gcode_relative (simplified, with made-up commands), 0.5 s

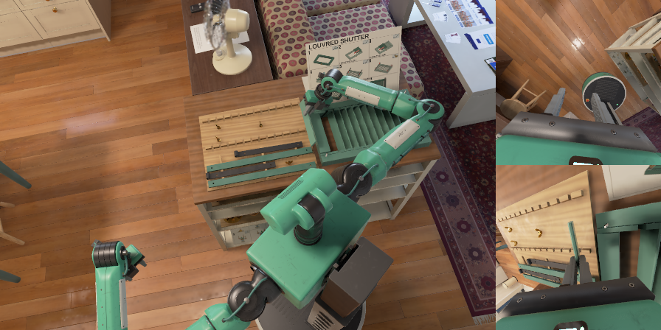R 443 -509 115, 27 35 -90, -56 -70 -44, 6. L 424 419 269, 0 0 -100, -1 -100 0, 52. Base. Camera -121 289 1504, 38 -28 -88, -73 -67 -10

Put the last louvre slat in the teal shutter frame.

T1 G91 G1 X-89.6 Y-75.5 Z-10.6 A5.6 B-4.3 C-0.2 S0.0
